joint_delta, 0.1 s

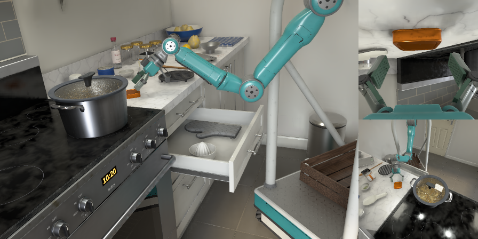R joints 33 32 95 15 -79 -16, 989 -375 958, 74 -18 -65, 23 97 0, 96. Camera 1402 973 1385, -38 -83 -40, -89 45 -8

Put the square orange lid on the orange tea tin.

R495505466497531497500
